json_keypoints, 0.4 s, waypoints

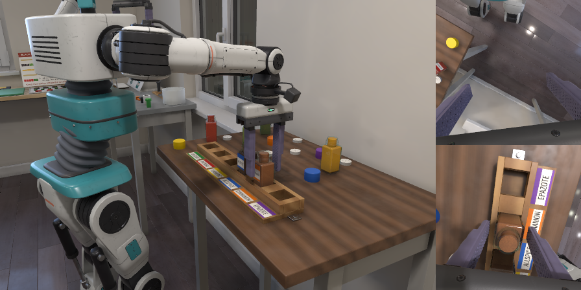R 188 -542 74, 0 0 -100, -93 36 0, 64. L 315 140 358, 0 0 -100, -30 95 0, 128. Base. Camera -468 -1007 412, 69 65 -33, 68 -73 -2
{"right": {"points": [188.1, -541.9, 193.9, 227.4, -556.9, 73.9, 148.7, -526.7, 73.9]}, "left": {"points": [314.9, 139.8, 478.5, 292.6, 210.4, 358.5, 337.0, 69.2, 358.5]}, "base": [0.0, 0.0, 0.000]}

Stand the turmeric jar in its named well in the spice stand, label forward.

{"right": {"points": [197.1, -543.4, 267.6, 237.5, -556.1, 147.7, 157.1, -530.8, 147.5]}}
